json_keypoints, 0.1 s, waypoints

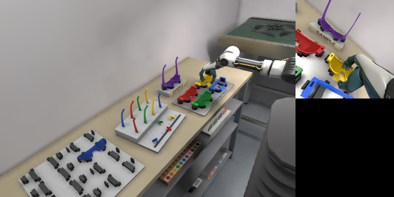R 482 -525 35, 5 0 -100, 98 -20 5, 40, tips 15 18 124, 23 72 124, 6 73 124, -10 40 66, -21 39 60. Base. Camera 190 590 697, 46 -69 -56, -86 -50 -9
{"arm": {"points": [475.7, -524.9, 155.2, 452.2, -519.5, 33.9, 511.0, -531.5, 36.9], "thumb": [14.8, 17.7, 124.3], "index": [23.2, 72.5, 124.3], "middle": [6.2, 73.2, 124.1], "ring": [-9.8, 40.2, 66.0], "little": [-21.0, 38.7, 59.8]}, "base": [0.0, 0.0, 0.000]}

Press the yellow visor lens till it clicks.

{"arm": {"points": [474.9, -524.9, 136.1, 442.6, -517.3, 16.1, 508.1, -530.9, 16.2], "thumb": [14.8, 18.5, 124.3], "index": [24.3, 80.3, 126.3], "middle": [6.3, 79.1, 127.1], "ring": [-9.8, 40.2, 65.7], "little": [-20.7, 38.7, 59.8]}, "base": [-0.2, -0.1, 0.000]}
